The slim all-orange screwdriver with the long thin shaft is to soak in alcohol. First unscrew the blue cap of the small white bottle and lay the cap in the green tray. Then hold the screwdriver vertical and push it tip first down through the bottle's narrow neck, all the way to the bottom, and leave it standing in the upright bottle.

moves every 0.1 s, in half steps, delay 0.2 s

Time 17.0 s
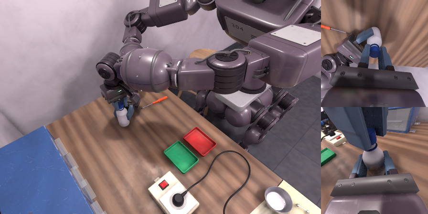C549 R458658379479512403402499521042e465621504 L458643382500600500429500429024e541585358

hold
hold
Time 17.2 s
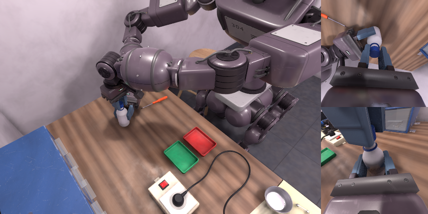C549 R458658379479512403402500521042e465621504 L458643382500600500437500422024e541584358

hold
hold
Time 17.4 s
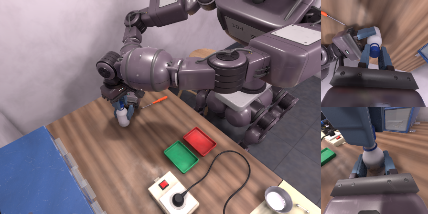C549 R458658379479512403402500521042e465621504 L458643382500600500438500422024e541584358

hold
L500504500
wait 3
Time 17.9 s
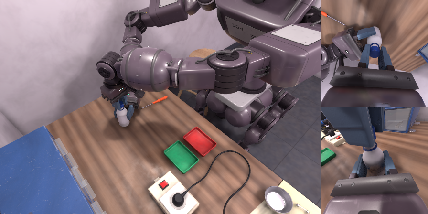C549 R458658379479512403402500521042e465621504 L458643383500600500438500422024e541585358

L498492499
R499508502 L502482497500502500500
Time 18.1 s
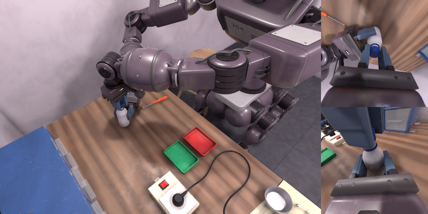C549 R458658379479512403402500521042e465621504 L458643382500600500438500422024e541585358

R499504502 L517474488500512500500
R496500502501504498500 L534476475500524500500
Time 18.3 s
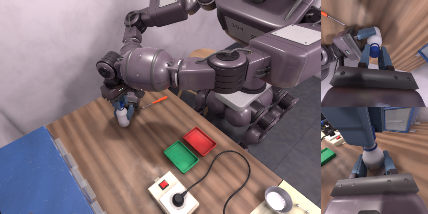C549 R458658379479512403402500521042e465621504 L458642382500600500437500422024e541584357

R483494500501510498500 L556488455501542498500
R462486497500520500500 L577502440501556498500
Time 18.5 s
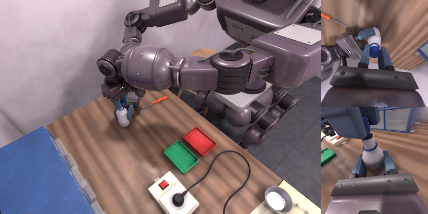C549 R458658379479512403402500521042e465621504 L461639380499600500431499427024e544582352

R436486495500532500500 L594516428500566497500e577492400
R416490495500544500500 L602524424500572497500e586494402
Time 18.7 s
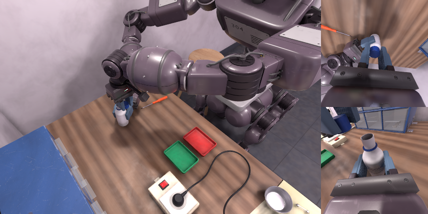C549 R454656379473512404404500527042e464619503 L469639374500600500419500442024e550581343

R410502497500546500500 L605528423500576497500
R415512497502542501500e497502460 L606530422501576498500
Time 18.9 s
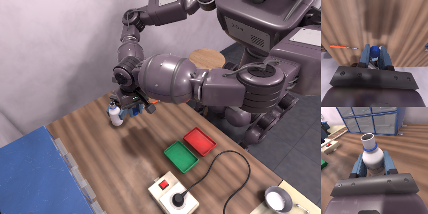C549 R444655379456512411411500545042e463617500 L481641365500600500405500470024e558580333

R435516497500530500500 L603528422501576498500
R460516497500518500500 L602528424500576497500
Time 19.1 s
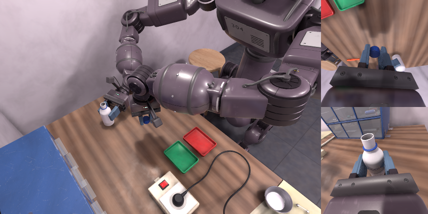C549 R437656378447512416416500554042e463618497 L489643359500600500401500489024e568580324

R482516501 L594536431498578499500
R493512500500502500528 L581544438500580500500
